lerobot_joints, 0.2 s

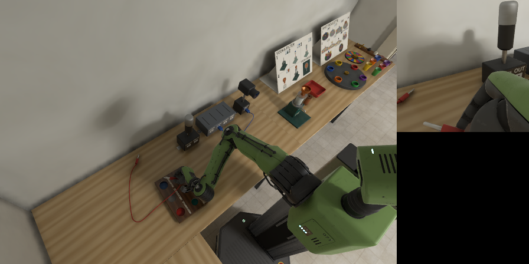R joints -29 57 123 -108 163, 294 -517 92, 44 -43 -79, -62 -78 7, 1, tips 15 36 124, 16 58 125, 6 45 63, -10 43 56. Torso joints 773. Base. Camera 524 -141 1130, -39 -42 -82, -79 61 6
{"j1.pos": -28.5, "j2.pos": 56.9, "j3.pos": 123.0, "j4.pos": -108.0, "j5.pos": 163.2, "grip.pos": 1, "thumb_x.pos": 15.3, "thumb_y.pos": 35.5, "thumb_z.pos": 123.9, "index_x.pos": 15.9, "index_y.pos": 58.3, "index_z.pos": 125.4, "middle_x.pos": 6.5, "middle_y.pos": 44.8, "middle_z.pos": 63.3, "ring_x.pos": -9.8, "ring_y.pos": 43.2, "ring_z.pos": 56.4, "t1.pos": 773.1, "forward.pos": 0.0, "left.pos": 0.0, "turn_left.pos": 0.0}

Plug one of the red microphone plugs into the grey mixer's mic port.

{"j1.pos": -34.7, "j2.pos": 59.1, "j3.pos": 129.7, "j4.pos": -104.4, "j5.pos": 164.9, "grip.pos": 0, "thumb_x.pos": 16.5, "thumb_y.pos": 48.0, "thumb_z.pos": 120.0, "index_x.pos": 17.7, "index_y.pos": 45.4, "index_z.pos": 120.4, "middle_x.pos": 6.4, "middle_y.pos": 44.8, "middle_z.pos": 63.3, "ring_x.pos": -9.8, "ring_y.pos": 43.3, "ring_z.pos": 56.4, "t1.pos": 773.1, "forward.pos": 0.0, "left.pos": 0.0, "turn_left.pos": 0.0}
